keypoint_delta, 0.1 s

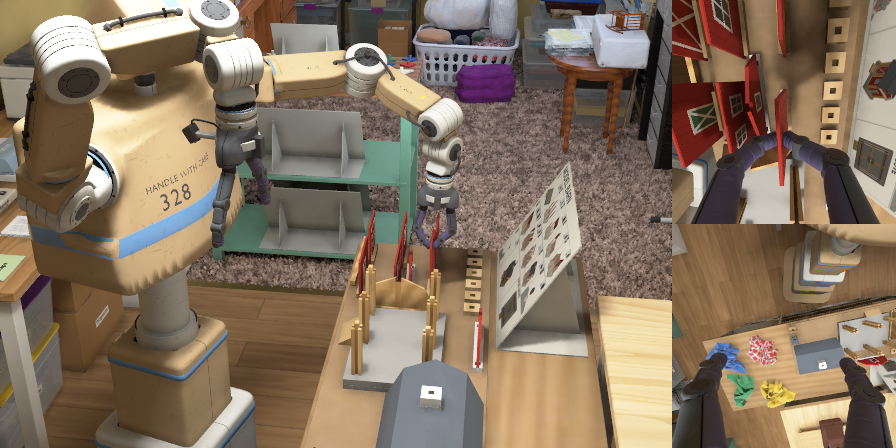R -148 646 1271, 0 100 0, 40 0 92, 126, tips 0 -74 146, 0 74 147. L 207 1037 1893, -5 100 1, 99 5 -15, 0, tips 0 5 145, 0 -10 146. Base. Camera 1181, -1 46 89, 100 1 0

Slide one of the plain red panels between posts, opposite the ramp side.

R500500500500500500500500500 L498462481499500501499499501t500480487i500532481
